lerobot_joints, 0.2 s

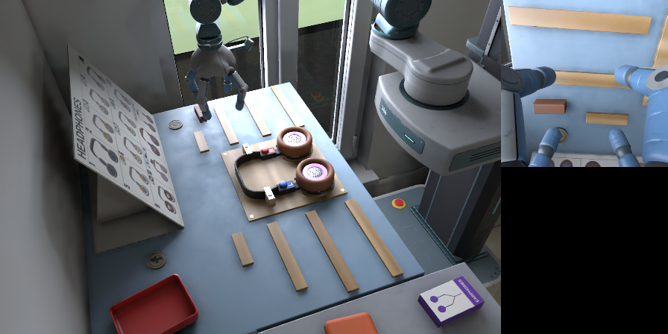R joints 82 -74 41 83 0 57 -57, 534 -230 80, -1 0 -100, 66 75 0, 99, tips 0 -58 158, 60 0 158, 0 60 158, -58 0 158. Torso joints 551. Camera 716 716 768, -19 -69 -70, -95 31 -5
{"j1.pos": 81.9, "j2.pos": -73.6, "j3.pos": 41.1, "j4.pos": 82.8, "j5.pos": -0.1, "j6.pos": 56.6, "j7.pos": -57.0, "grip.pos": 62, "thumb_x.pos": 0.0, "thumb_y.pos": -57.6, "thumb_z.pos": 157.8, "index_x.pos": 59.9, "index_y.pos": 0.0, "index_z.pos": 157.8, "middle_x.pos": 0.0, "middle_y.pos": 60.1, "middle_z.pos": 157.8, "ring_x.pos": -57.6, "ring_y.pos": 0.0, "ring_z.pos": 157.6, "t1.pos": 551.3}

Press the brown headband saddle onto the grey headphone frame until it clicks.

{"j1.pos": 79.1, "j2.pos": -65.9, "j3.pos": 45.2, "j4.pos": 76.7, "j5.pos": 0.1, "j6.pos": 58.5, "j7.pos": -60.8, "grip.pos": 49, "thumb_x.pos": 0.0, "thumb_y.pos": -45.5, "thumb_z.pos": 157.8, "index_x.pos": 48.4, "index_y.pos": 0.0, "index_z.pos": 157.8, "middle_x.pos": 0.0, "middle_y.pos": 48.6, "middle_z.pos": 157.8, "ring_x.pos": -45.6, "ring_y.pos": 0.0, "ring_z.pos": 157.6, "t1.pos": 551.2}
